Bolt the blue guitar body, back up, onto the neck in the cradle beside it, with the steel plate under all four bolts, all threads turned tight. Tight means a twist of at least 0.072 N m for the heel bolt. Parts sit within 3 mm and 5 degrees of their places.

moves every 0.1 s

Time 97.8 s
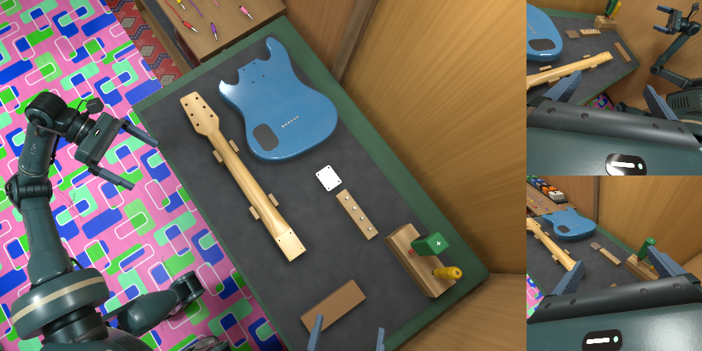C576 R546700223530534589590460485110e511754161 L438704303581544461475467409110e355738295

hold
B500501500
B501505500
B502510500
B503515500
B505519500
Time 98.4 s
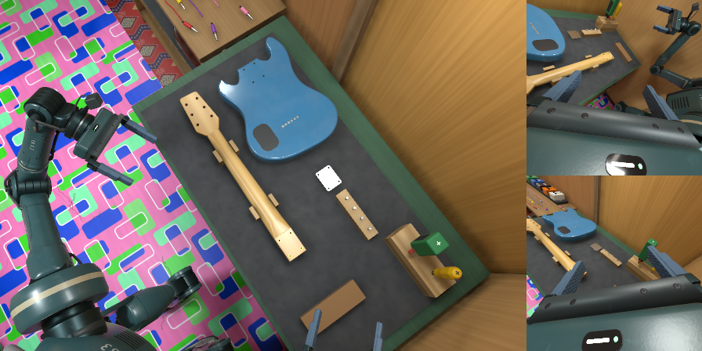C576 R545700226530534589590460485110e510754164 L437704306581544461475467409110e354738298

B506523500
B506527500
B506531500
B507534500
B508536500
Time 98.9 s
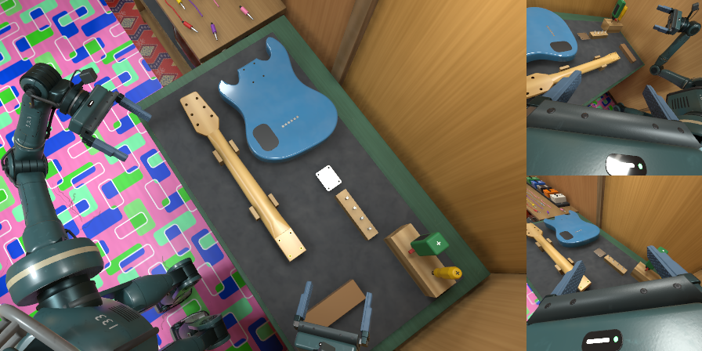C576 R541700241530534589590460485110e506754179 L432704321581544461475467409110e349738313

B509537500
B509538501
B509538501
B508538500
B508537500
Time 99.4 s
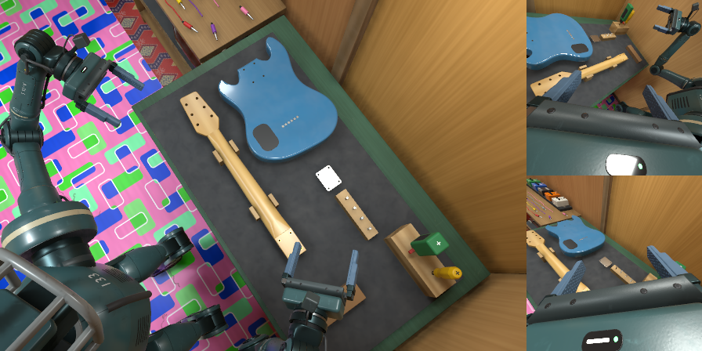C576 R535700259530534589590460485110e500754198 L427704339581544462475467409110e343738332

B508535500
B508533500
B507531500
B506528500
B505523500
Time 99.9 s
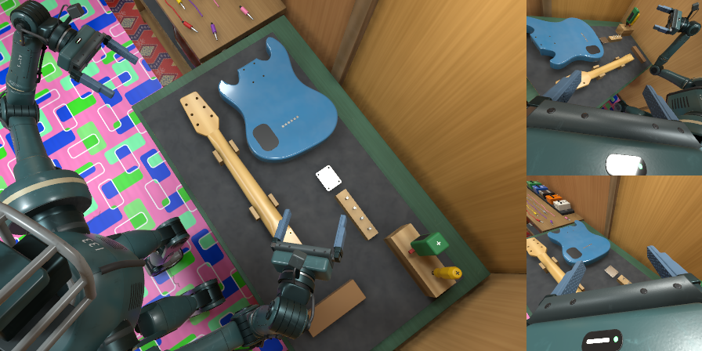C576 R530700278530534589590460485110e495754215 L421704358581544461475467409110e338738349

B504519500
B503515500
B502510500
B501505500
hold
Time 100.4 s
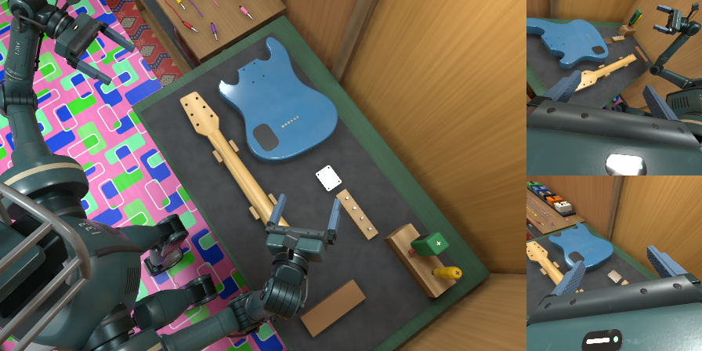C576 R527700285530534589590460485110e493754222 L419704365581544461475467409110e336738356

hold
hold
hold
hold
Le507505502
Le514510504
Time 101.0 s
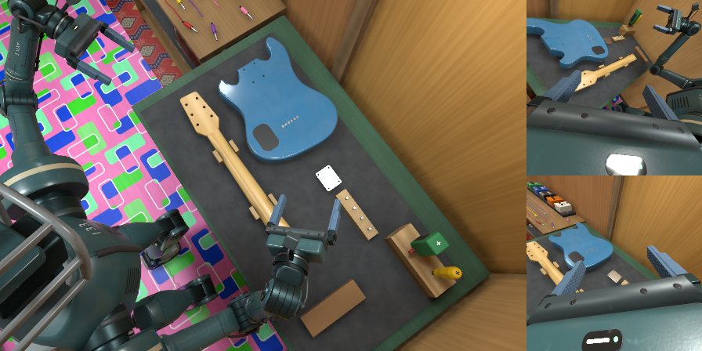C576 R528700285530534589590460485110e493754222 L419704365581544461475467409110e337739356

L501500500e518512505
Le519512505
Le520512505
Le521511504
Le522511504
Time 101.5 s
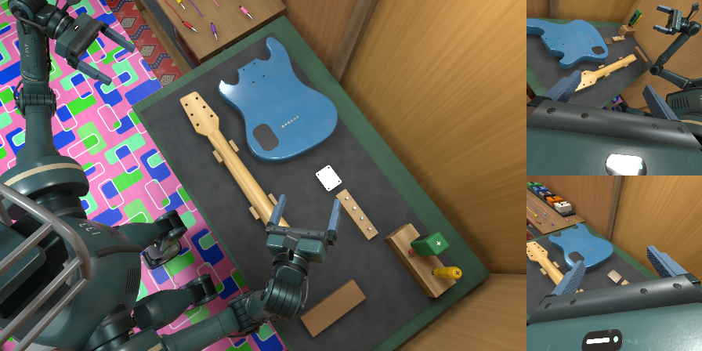C576 R528700285530534589590460485110e493754222 L419704365581544462475467409110e347745359

L501500500e524510504
Le526510504
Le523507503
hold
hold
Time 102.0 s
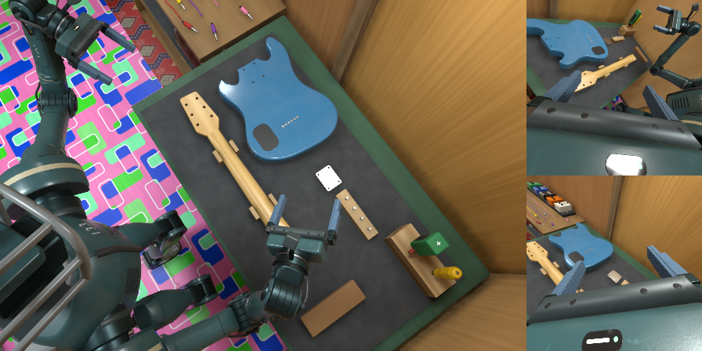C576 R528700285530534589590460485110e493754222 L419704365581544462475467409110e358750360

hold
hold
R503498500500501498500
R506494501500503494500
R510490502500504490500
R513487502500506487500
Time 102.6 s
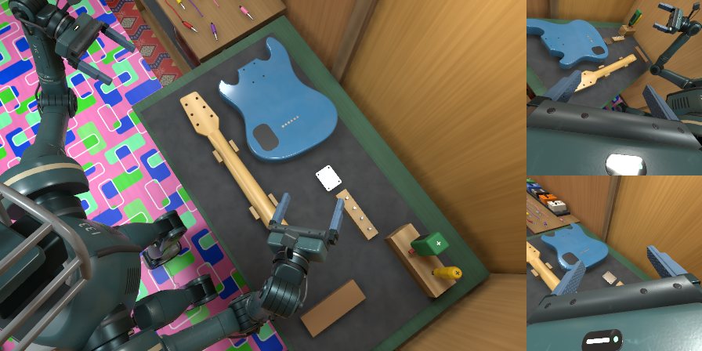C576 R529699285534532588588455482110e493753221 L419704365581544462475467409110e358750360

R516483501500507483500
R518478500500509479500e507495491
R520473500499510475500e509493489
R519468499498511470500e509492489
R517463497497512466500e508492489
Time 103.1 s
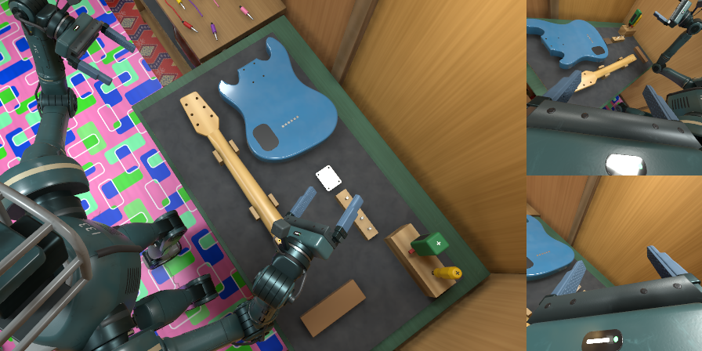C576 R538688285556516581562427472110e497750217 L419704365581544462475467409110e358750361

R513458496495513462500e509491487
R507454496493514458500e509490486
R499451496492514454500e509489484
R489449498489515450500e509489484
R478452501487516447500e509488482
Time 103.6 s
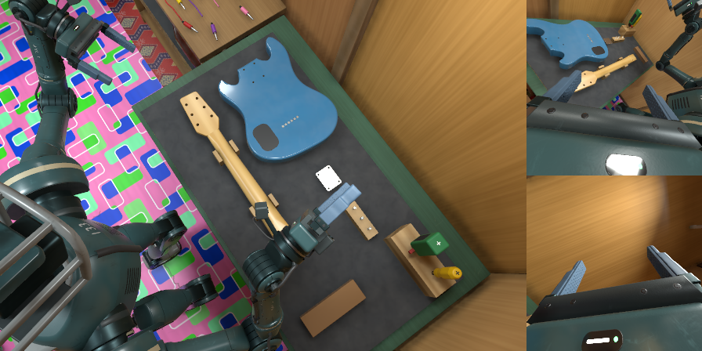C576 R541661283570468564477405478110e502744210 L419704365581544462475467409110e358750360

R466457506485516443500e509486480
R454465512482516441500e509486478
R445478518480516439500e507486480
R438494524480515437500e506486480
R435513529479513437500
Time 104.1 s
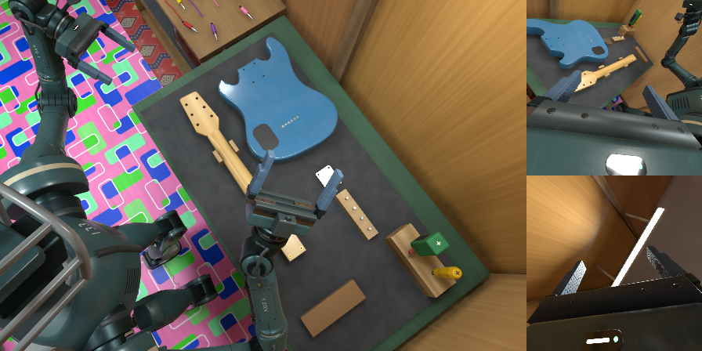C576 R516647291529430566404479519110e507736199 L419704365581544462475467409110e358749360

R436531532477511437500
R440547532477508438500
R448561530477505442500
R459568526477503449500e503486489
R471569521477501455500e502489495
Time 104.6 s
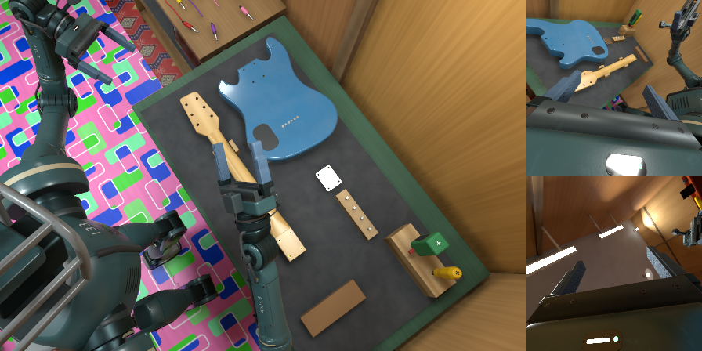C576 R487673306475461589443580519110e509729191 L419704365581544462475467409110e358750361

R483568518476502460500e502490499
R493563514477503465500e502489502
R502557511478504471500e502490504
R510549508480506475500e502490505
R517541506482509477500e502491506
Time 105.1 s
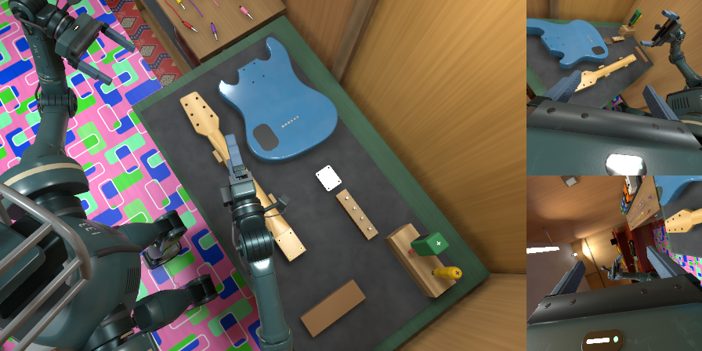C576 R484705313474516595499599483110e509724192 L419704365581544462475467409110e358750360

R522533504484511479500e501493509
R526526502486513482500e501492508
R528520501488514484500e501492508
R529515499490514485500e501494506
R529509498492514486500e501493505
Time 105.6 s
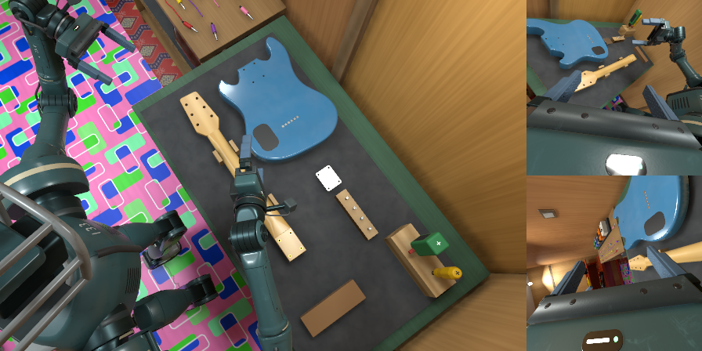C576 R498718314505543590523587457110e510720196 L419704365581544462475467409110e358750361

R527505497494514487500e501494505
R524501496496512489500e500496506
R521499496497511491500
R519498496498510492500
R515498496498508494500
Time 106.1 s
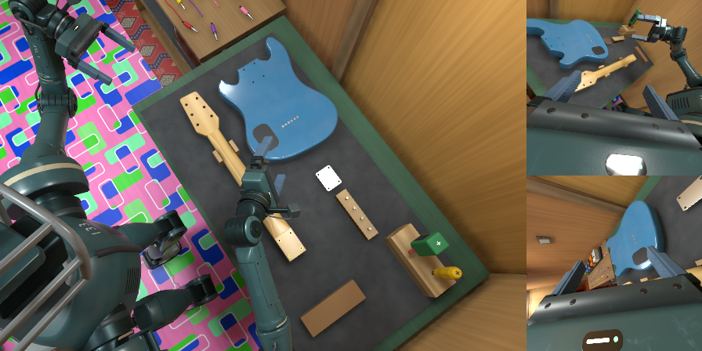C576 R511718312533546583529579445110e510718198 L419704365581544462475467409110e358750360

R510497497499506495500
R506498498500504497500
R503499499
hold
hold
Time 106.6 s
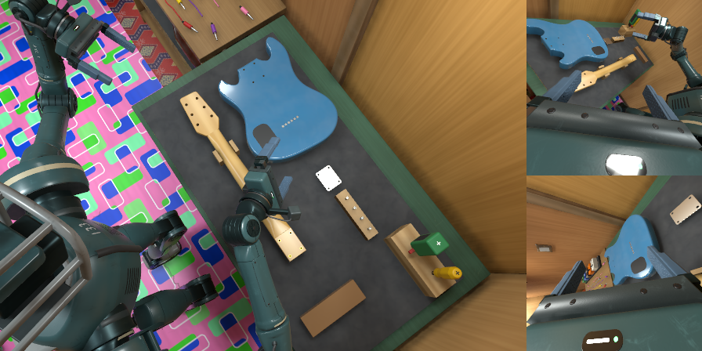C576 R514718311540544580529577443110e510717199 L419704365581544462475467409110e358750360

hold
R500503500500500500474 L508506501502502502460e495496501
R500507501 L518514503504503505460e486490501
R500514501 L531523506506504508460e479480504
R500519501 L539528507508505509463e483471508
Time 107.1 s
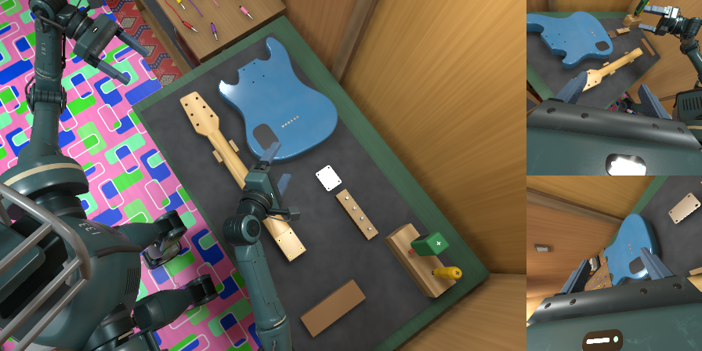C576 R514722312540544580529577443084e510719198 L428711367575553461473471408086e353745361

R501523500 L541529507509506510500e496470512
R501524500 L540528508509506510500e509473513
R500526500 L537526508510506510500e522482513
R500526501 L534523507510506510500e532489512
R500527501 L533521506510506511500e539492511
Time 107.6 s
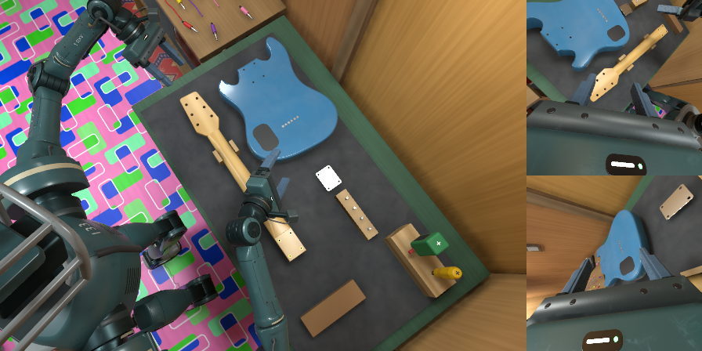C576 R514735312540544580529577443084e509726197 L447725371559572464468480407063e359733368

R501528502 L531520507511507512500e544492509
R502529503 L530519507512507513500e545493506
R503529506 L529518506513507513500e542489504
R505528509 L529519507513507513500e539483503
R506527512 L530520508512507513500e538483500
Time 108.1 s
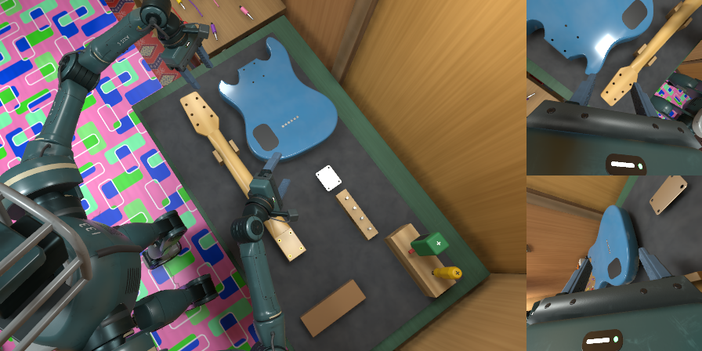C576 R516750315540544580529577443084e507734197 L463736375535590475460491409063e381728371

R507526514499500499500 L529523508512507513500e537483498
R508523516 L524526506512507513500e531484497
R508521516500500500500 L517530506512507513500e526488496
R508518515 L510534506512507513500e520491496
R507514513 L505535504512507512500
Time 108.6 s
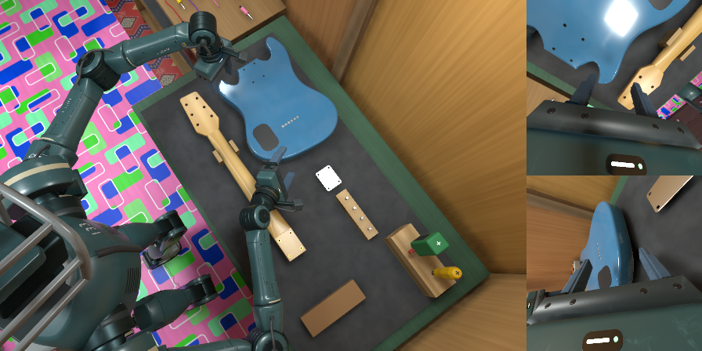C576 R520761323540545580529576442084e505740204 L472752379509599492449498414063e397720370

R505510509 L501531503510506510500
R503505505 L499523502506504507500
L499512501503502504500
hold
R500500500
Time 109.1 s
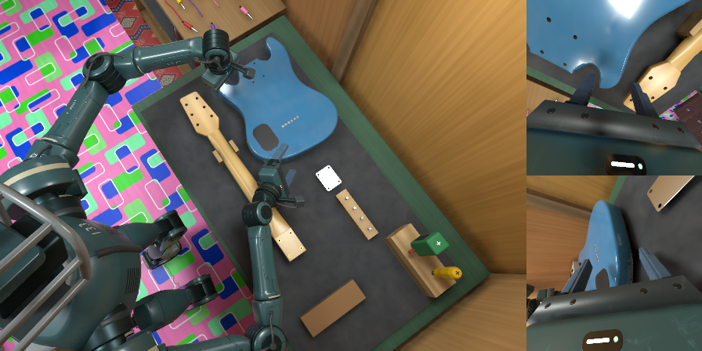C576 R521763325541545580529576442084e504741207 L472760380499600500445500417063e401722368

hold
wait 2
R504502505500500500493 L500507503500499499493
R509505511 L500515505500498499500
R513508516500499500500 L500521506
R514510519 L501522505500499500500
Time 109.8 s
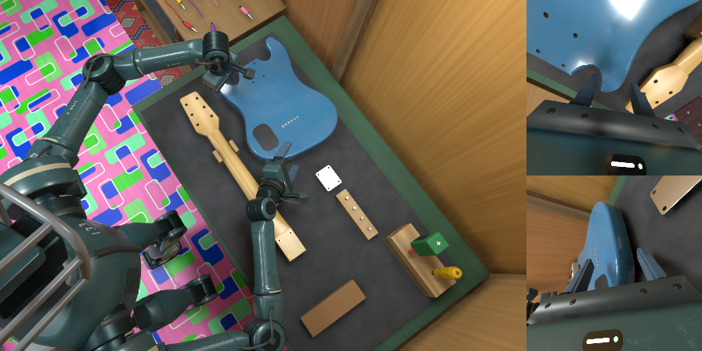C576 R524765329540545580529576443077e503741210 L472765381500600500446501416056e400724368

R512510518 L501522503
R508509517 L500521501
R505507514e497497515 L500519500
R504505512 L500515500
R503503507 L500509500
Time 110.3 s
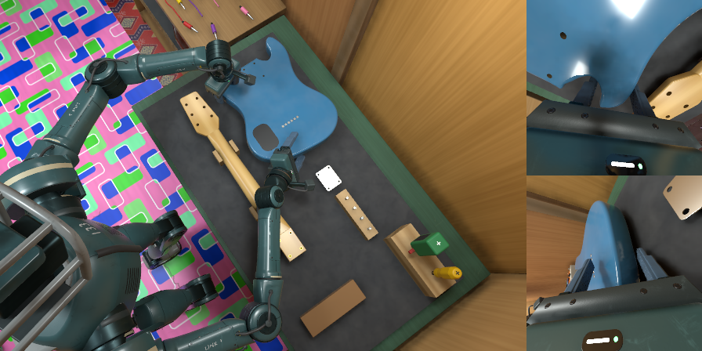C576 R529769338540545580529576443077e501740219 L472775382500600500447501415056e400728368

hold
hold
R500500499500500500486 L500499500500500500460
R500500500 L500499500500500500460
L500500500500500500460
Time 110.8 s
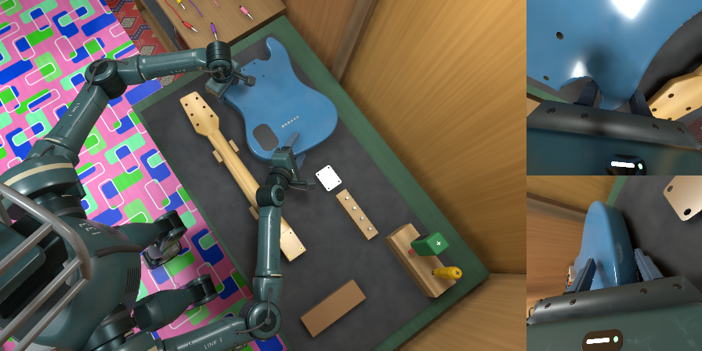C576 R529770338540545580529576442069e501740219 L472776382500600501447501415049e399728368

L500500500500500500460
L501500499499500500490
L501500499500500500490
L501500499500501500490
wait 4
R498493501501500498500 L502495500501501499500
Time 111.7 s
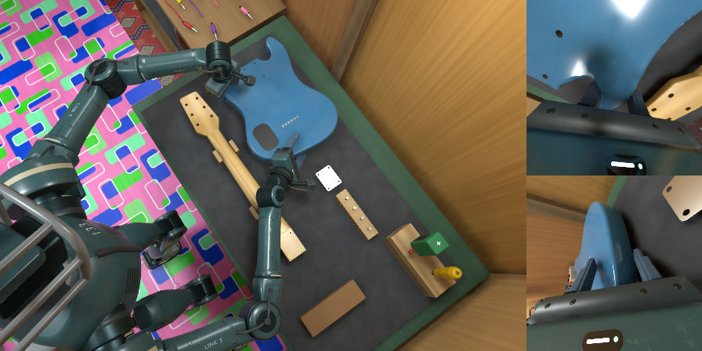C576 R529770338540545580529577443066e501741219 L472776382500600501448501415042e399728368

R498488499503500497500 L503490498503502498500
R500479491 L505480490504502497500
R501470482503499498500 L507472479
R503465471 L509468467
R504469463e513484462 L511471459
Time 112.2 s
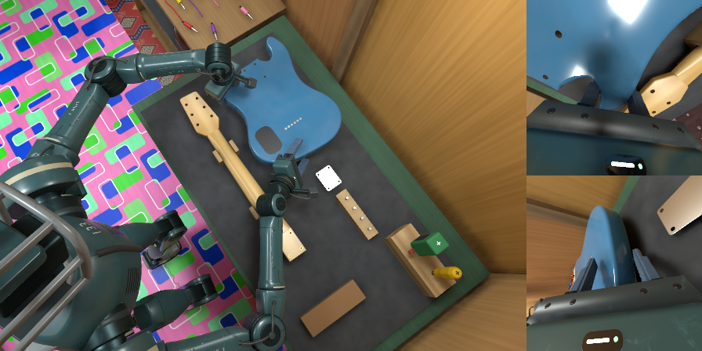C576 R531762330542542581531577444065e504739210 L473768375500600502448502415042e400725368

R506477458e510486456 L512479453503502497500
R506485455502499500500e506490454 L512487450
R506491453e501493452 L512493449e514495496
R507492453e498493452 L512495449e516493494
R507492453e495491453 L511495449e519494492
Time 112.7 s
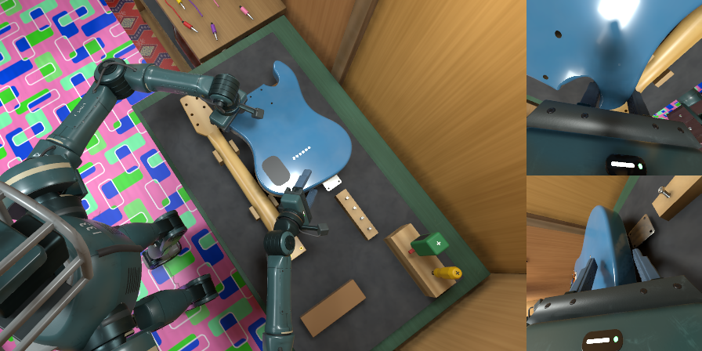C576 R536757305542542580530577444065e507734186 L479763351500600502447502415042e408724365

R507493453e493490453 L511496448e521492490
R507494453e490488454 L511496449e523492489
R507494453e488486456 L512496449e526495485
R508493453e485484457 L512496449e527492484
R508493453e483483459 L511496449e527488482
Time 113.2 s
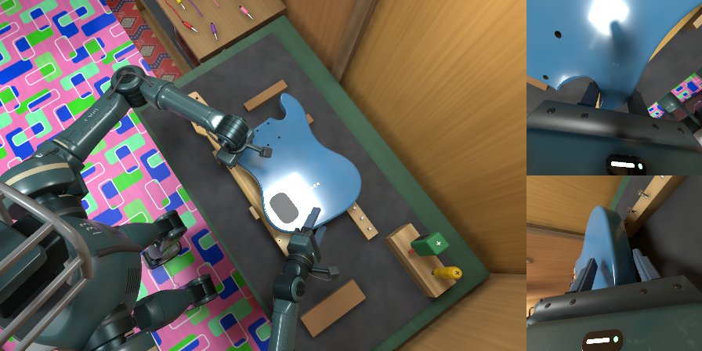C576 R542758280542542581530577444065e501728162 L485763325500600501447501415042e420722359

R507492453e481481461 L511496449e528490479
R507493452e479479463 L511496449
R508493452 L511496449
R508493454 L511496451
R507493461 L509497457504501497500
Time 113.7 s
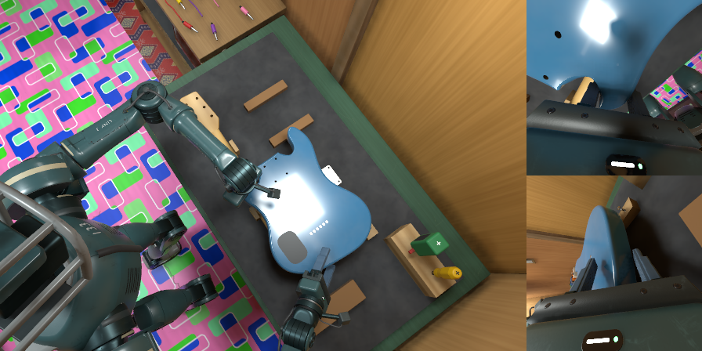C576 R547757254541542581530577444065e491717144 L490763299500600501447501415042e434720346

R506493468502500499500 L508497464
R506493472 L507496469
R506494468 L508496465
R507495461501500499500 L509497459
R508495456 L509497453
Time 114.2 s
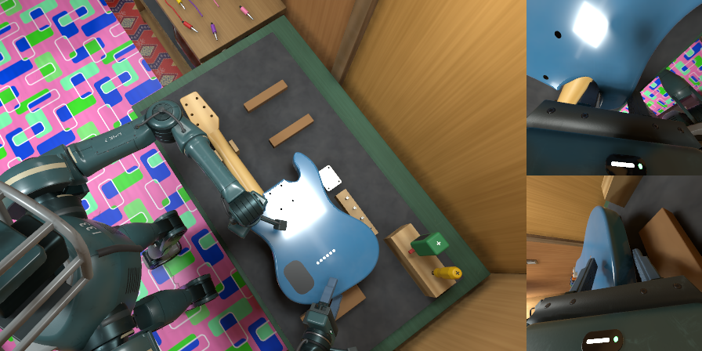C576 R551757235541542581530578444065e481715135 L494763280500600502447502415042e444719333

R509495454 L510498451
R509496454 L510500452
R508499456 L509503454
R506500464 L507503462
R504500476 L505502474
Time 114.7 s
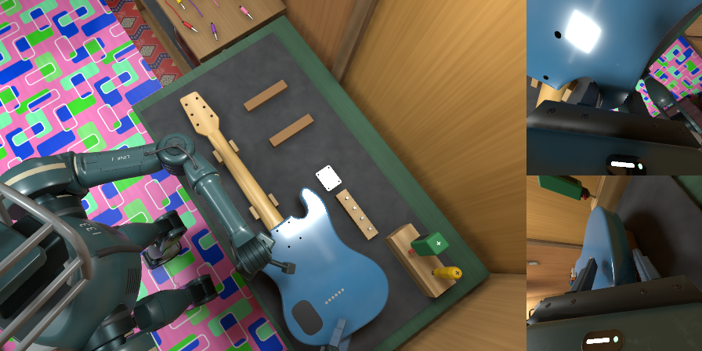C576 R556759212541542581530578445065e472712129 L499765256501600502447502415042e452718312

R502497488 L503501486
R500496496
hold
hold
hold
hold
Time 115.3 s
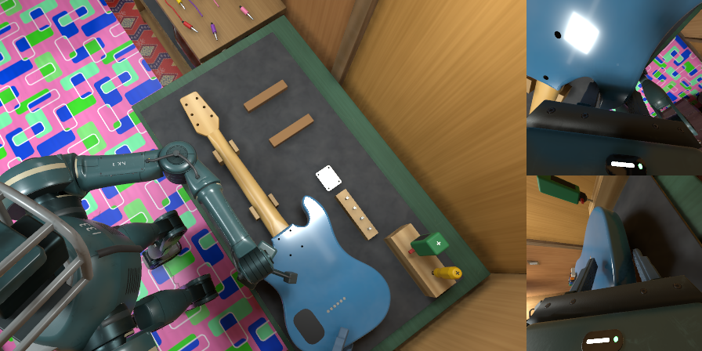C576 R556760208542541581531578445065e472712128 L500766253501600502447502415042e453718309

R498495500500501500500 L500498500501502499500
R498496498498502501500 L501500499499503499500
R497497497497502501500 L502502499499504500500
R497498498498501501500 L502503499499504499500
R498500500499500501500 L501504500
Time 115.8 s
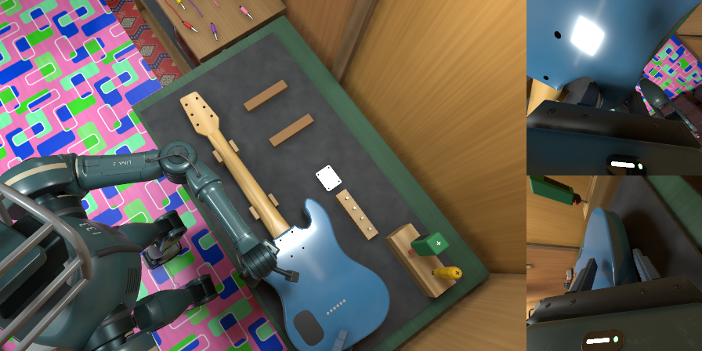C576 R556761206543546577527575440065e470711128 L501768252499600496444496417042e452720309

R498502501 L500505500502502498500
R499503502 L500505500
R499503502 L500505500
R499502502 L500504500
hold
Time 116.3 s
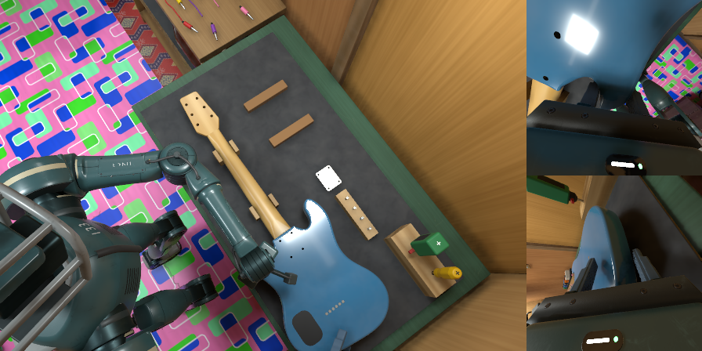C576 R556763206543547577527575440064e471712128 L501770252501600500444500417042e452720309

L501502500
hold
hold
R500500500500500500500 L500500500500500500500
hold
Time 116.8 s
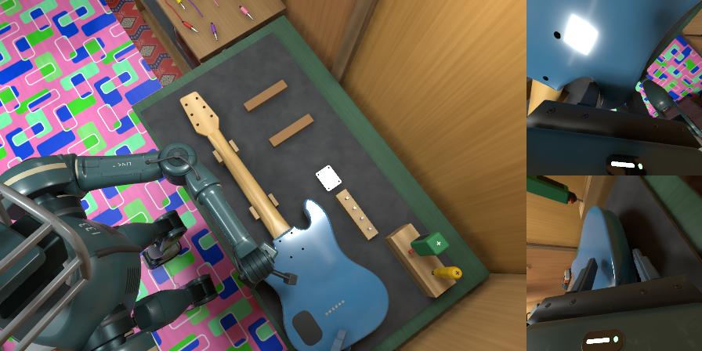C576 R556764206543547577527574439064e471712128 L501770252501600501444501417042e452720308

hold
hold
hold
R500493502503499500500 L501498501498500499500
R499488503505499499500 L502496501
R499486503505499498500 L502493501499500497500
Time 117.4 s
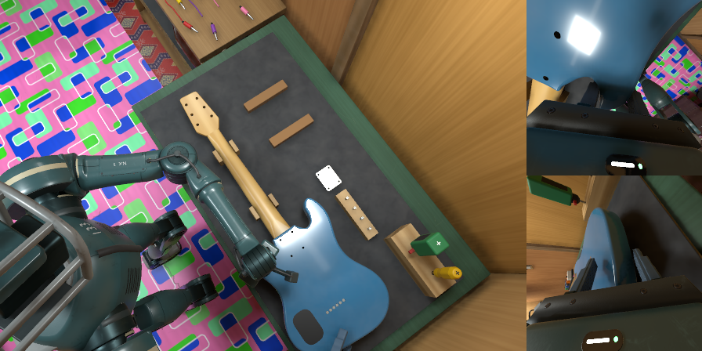C576 R556762206544544578528576441065e471712128 L501769253499600498444498417042e452721309

R498487502 L501491500502501496500
R498491501502498499500 L501492499504501496500
R498494501502499500500
hold
hold
hold
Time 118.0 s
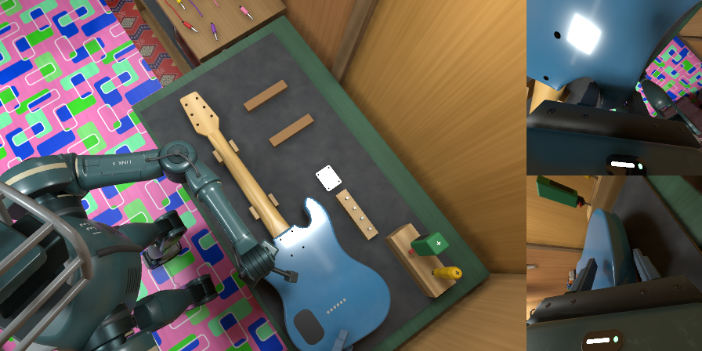C576 R556760207545542579529577443065e470711128 L501768253501600499444500417042e452720310

R497498499502499500500 L501498499503502497500
R496499498502500500500 L502500499
R496502497 L502502499503503497500
R497504499 L501504499
R497505500 L501505499
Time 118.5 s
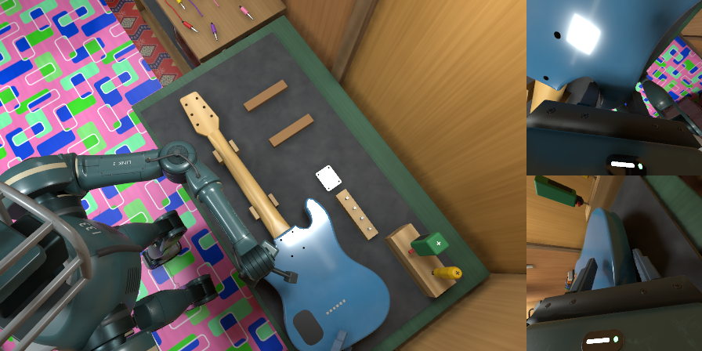C576 R556761206546542578530576442065e470711127 L501769253502600499443500418042e452720309

R498504501 L501504499
R498501501
hold
hold
R498499502504499501500 L501499500503501497500
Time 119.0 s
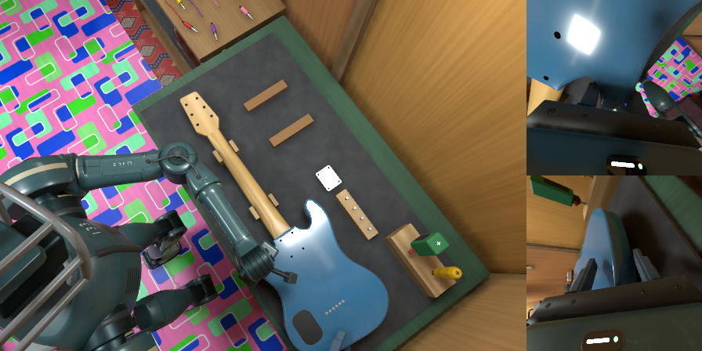C576 R556764206546542578529576442065e470712128 L501771253501600499443500418042e452721309

R497502503 L500501501
R497502504 L500502502
R497500504 L500500502
R497499504 L500500501
R497500503502499500505 L500500500
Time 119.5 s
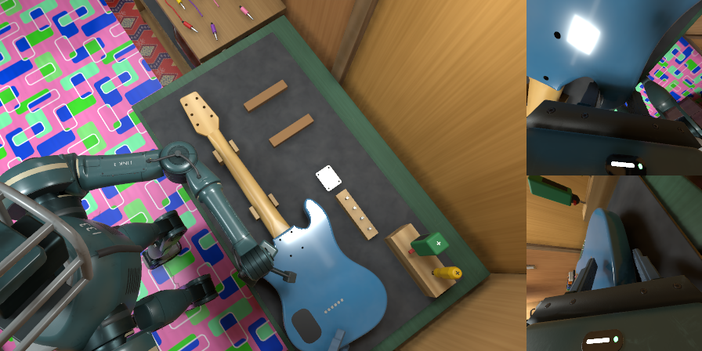C576 R555766206546541579529577443065e471712128 L501773253501600500443501418042e452722310

R498499502500499500500 L500500500501500498500
R500500500498500500500 L500500501499500500500
L500500501
hold
L500499501
hold
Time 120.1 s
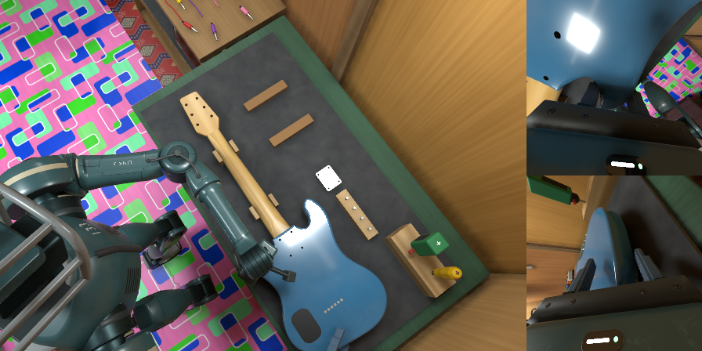C576 R555765207546541579529577443070e471712128 L501774253502600499443500418042e452723310

R500500500500500500509 L500499501500500500514
hold
hold
hold
hold
hold
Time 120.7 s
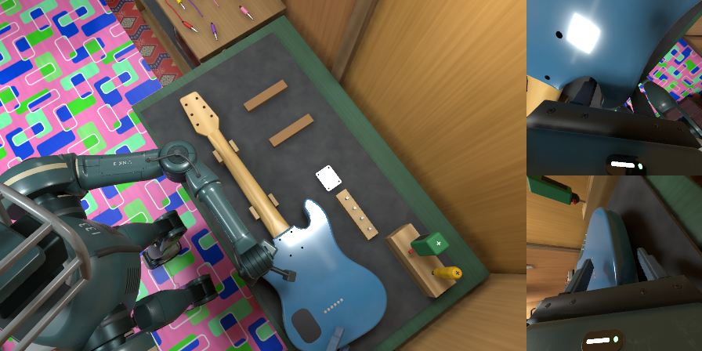C576 R555765207546541579529577443079e471712128 L501773254502600499443500418056e452722310

R493498494499500500518 L500491500
R485495488497499499500 L500481500
R478490483495498499500 L499471500
R476484483493498499500 L499467502500499499500
R481470489492497499500 L499473510499497496500
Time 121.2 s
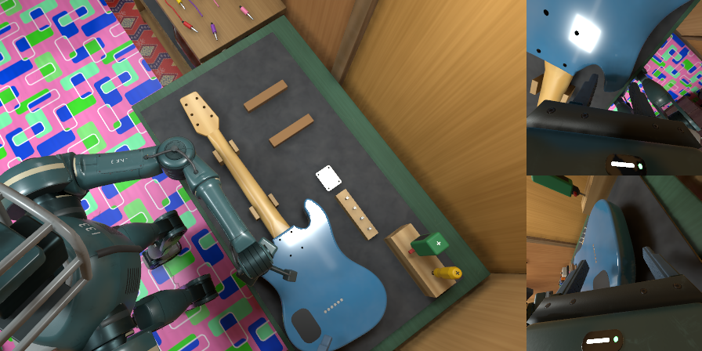C576 R547762200545546576531572438097e462707124 L501763254502600499444500417056e452717311

R488458500491497498481 L498482520497494492500
R494464521490497498500 L498491529495491489500
R497479540489496499500e517493507 L497496532495489487500
R499493551490496499500 L497500533495489487500
R500499552491496498500 L497500533495489487500
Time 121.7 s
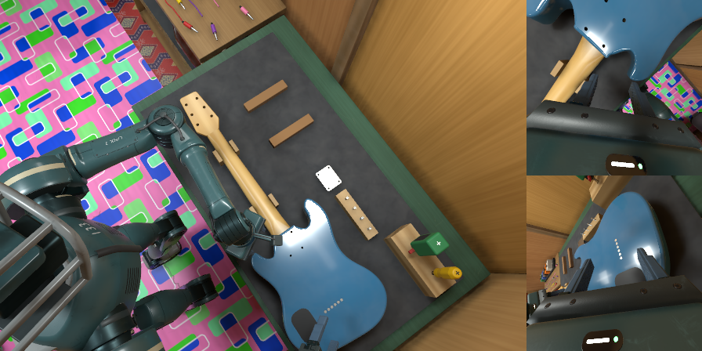C576 R543748216541560569538557427078e465701126 L499758270525597493460504409056e445718331

R500502554492497498500 L497499534495489487500
R502501554491498498500 L496498535495488486500
R503501554491498498500 L496498535494488486500
R502501554491498498500 L496499535494489486500
R501502554491497498500e541537554 L497498536495489486500
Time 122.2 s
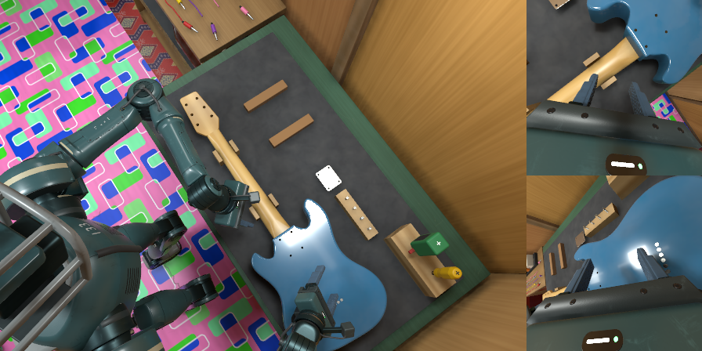C576 R544749244540569560543544421078e487727142 L496757288550586492480503402056e430723351

R500502555490497498500e538524558 L497498535495489487500
R500502555490497498500 L497498530495490488500e469514520
R499502555490497498500 L497499525496492491500
R500502554491497498500 L498499515498495495500
R500502554491497498500
